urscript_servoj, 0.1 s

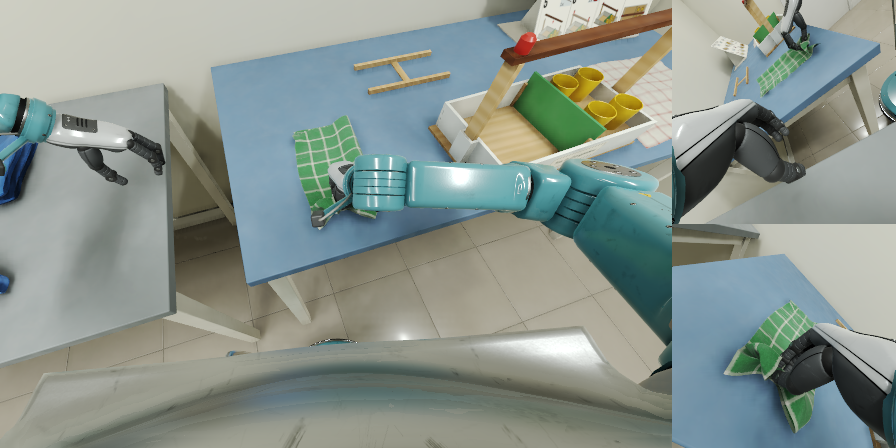R joints 65 27 -82 119 24 -87 75, 445 -41 25, 0 0 -100, 98 20 0, 0, tips 16 41 122, 21 56 124, 4 56 124. L joints 60 63 -50 83 104 -72 -59, 509 356 82, 0 1 -100, -36 93 1, 51, tips 16 -14 125, 21 -79 125, 4 -80 125. Torso joints 278. Base. Camera 144 -5 494, 47 -4 -88, -8 -100 0
servoj([1.1293, 0.4778, -1.4373, 2.0739, 0.4119, -1.5152, 1.3109]) # right
rq_move(255) # right
set_thumb([0.016, 0.041, 0.122]) # right
set_index([0.021, 0.056, 0.124]) # right
set_middle([0.004, 0.056, 0.124]) # right
servoj([1.0482, 1.0971, -0.8705, 1.4571, 1.8078, -1.2553, -1.0260]) # left
rq_move(121) # left
set_thumb([0.016, -0.014, 0.125]) # left
set_index([0.021, -0.079, 0.125]) # left
set_middle([0.004, -0.080, 0.125]) # left
set_torso([0.278])
set_base([0.000, 0.000, 0.0000])

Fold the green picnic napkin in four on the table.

servoj([1.1610, 0.4632, -1.4065, 2.0619, 0.4471, -1.5373, 1.2948]) # right
set_thumb([0.017, 0.050, 0.119]) # right
set_index([0.020, 0.049, 0.122]) # right
set_middle([0.004, 0.054, 0.123]) # right
set_middle([0.004, -0.079, 0.126]) # left
